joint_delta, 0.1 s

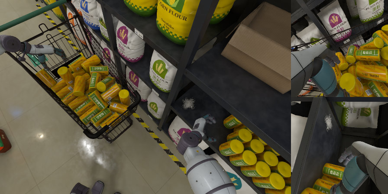R joints 62 60 -80 99 -11 -64 35, 720 -483 830, 31 -81 -50, 93 37 -1, 81, tips 21 7 153, 29 109 154, 6 108 154. L joints 71 76 -75 84 103 -35 -25, 676 572 890, -1 -5 -100, -93 37 -1, 96, tips 21 0 153, 30 -116 155, 6 -116 154. Torso joints 527. Base. Camera 349 -226 1675, 42 19 -89, 44 -90 2

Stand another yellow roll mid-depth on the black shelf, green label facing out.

Rt500500500m500500500 L477475503468513512470501t500500500i500500500m500500500 B500500500
